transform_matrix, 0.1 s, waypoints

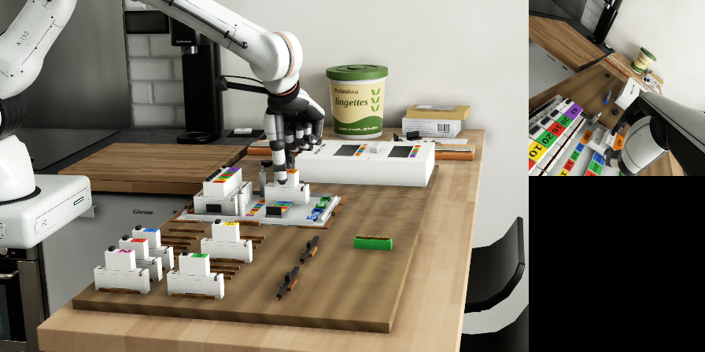R 638 162 91, 1 1 -100, 2 100 1, 23, tips 22 34 176, 22 93 178, 10 64 89, -14 61 79, -31 59 73. Base. Camera 1034 -1577 544, -24 94 -25, 97 24 -4
matrix: -1.000 0.017 0.005 0.638 0.017 1.000 0.012 0.162 -0.005 0.012 -1.000 0.091; gripper: 0.023; thumb: 0.022 0.034 0.176; index: 0.022 0.093 0.178; middle: 0.010 0.064 0.089; ring: -0.014 0.061 0.079; little: -0.031 0.059 0.073
base: 0.000 0.000 0.000

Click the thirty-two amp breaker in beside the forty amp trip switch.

matrix: -1.000 0.020 -0.006 0.638 0.020 1.000 0.002 0.160 0.006 0.002 -1.000 0.113; gripper: 0.032; thumb: 0.022 0.028 0.176; index: 0.022 0.104 0.178; middle: 0.009 0.061 0.098; ring: -0.014 0.058 0.086; little: -0.030 0.056 0.078
